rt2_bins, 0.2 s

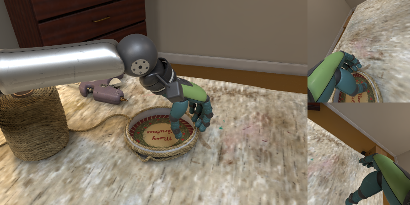R 624 -219 204, 0 0 -100, 100 0 0, 96, tips 15 -12 123, 21 106 124, 4 106 125, -13 107 122, -28 104 102. L 581 -1 54, 0 0 -100, -78 63 0, 43, tips 15 -18 125, 21 -76 126, 4 -75 125, -13 -76 122, -27 -79 110. Camera 117 -152 454, 74 38 -56, 42 -90 -5

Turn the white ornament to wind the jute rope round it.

0 128 128 128 128 128 128 0 128 128 128 128 128 128 128 128 128 128 128 128 128 128 128 133 127 128 128 128 69 143 128 128 128 128 128 128 128 128 128 128 128 128 128 128 128
